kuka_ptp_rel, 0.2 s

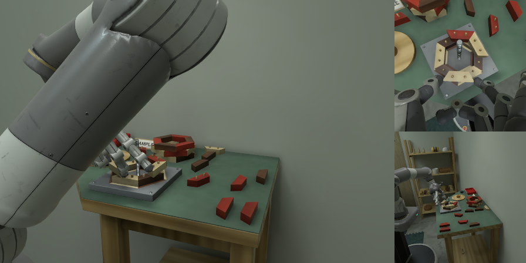R joints 59 47 123 136 -94 97 160, 406 149 68, 41 -9 -91, -19 -98 1, 69, tips 0 -51 176, 30 126 155, 0 41 179, -30 -25 119. Torso joints 588. Camera -18 -446 336, 76 60 -25, 62 -78 1

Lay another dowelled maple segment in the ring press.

PTP_REL {A1 -0.39, A2 -0.03, A3 -0.61, A4 0.24, A5 -0.19, A6 -0.46, A7 0.58}
GRIP(48.1)
